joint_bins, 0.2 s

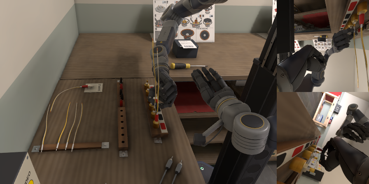R joints 75 55 -136 111 -40 19 -7, 318 14 73, 69 65 -33, -68 73 1, 0, tips 18 37 106, 19 51 108, 6 43 67, -10 41 60, -22 41 55. L joints -40 -49 29 124 113 -75 116, 204 33 196, 34 -82 46, 48 57 66, 0, tips 15 -41 123, 22 -51 126, 4 -50 125, -12 -51 122, -27 -53 109. Torso joints 632. Base. Camera 466 542 493, -14 -82 -56, -99 15 3

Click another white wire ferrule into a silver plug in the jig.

129 126 127 126 128 129 126 1 128 131 126 128 125 126 128 128 127 128 129 126 128 128 126 128 128 128 128 128 128 128 0 128 128 128 128 128 128 128 128 128 128 128 128 128 128 128 128 128 128 128
